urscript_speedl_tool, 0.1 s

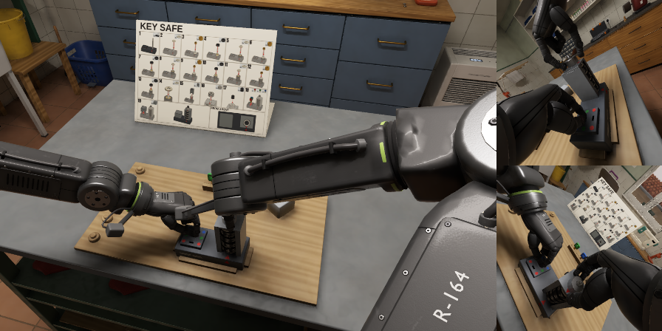R -39 495 388, 1 100 -2, -15 2 99, 31, tips 12 18 104, 20 61 105, 5 61 105, -8 35 47, -18 35 43. L -119 579 412, 30 95 -9, -93 27 -26, 0, tips 13 -41 101, 16 -46 105, 5 -38 53, -9 -36 47, -18 -35 43. Base. Camera 638, 0 69 73, 100 1 0

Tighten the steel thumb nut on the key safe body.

speedl(in_tool([-0.008, 0.000, 0.007, -0.04, -0.08, -1.69]), a=5) # right
rq_move(156) # right
set_thumb([0.000, 0.000, 0.000]) # right
set_index([0.000, 0.000, 0.000]) # right
set_middle([0.000, 0.000, 0.000]) # right
set_ring([0.000, 0.000, 0.000]) # right
set_little([0.000, -0.010, 0.031]) # right
speedl(in_tool([0.000, 0.000, 0.000, 0.00, 0.00, 0.00]), a=5) # left
rq_move(255) # left
set_thumb([0.000, 0.000, 0.000]) # left
set_index([0.000, 0.000, 0.000]) # left
set_middle([0.000, 0.000, 0.000]) # left
set_ring([0.000, 0.000, 0.000]) # left
set_little([0.000, 0.000, 0.000]) # left
set_base([0.000, 0.000, 0.00])
